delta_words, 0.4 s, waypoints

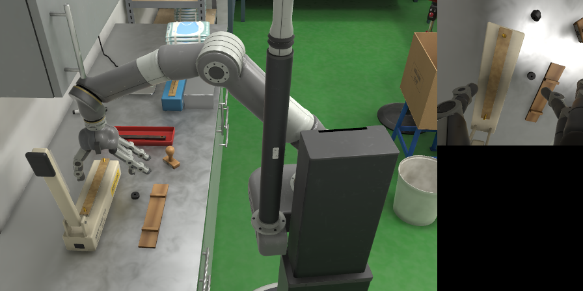R -360 956 1052, 0 100 -2, 99 0 16, 129, tips 0 -78 176, 30 125 157, 0 74 178, -30 123 159. Base. Camera 1980, -1 63 77, 100 2 0

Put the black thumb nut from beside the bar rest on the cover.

R right 56 down 4 near 1 tipnear 2 ccw 30 tipright 1 close 25t500510499i500500500m500482500r500502498 B500500500
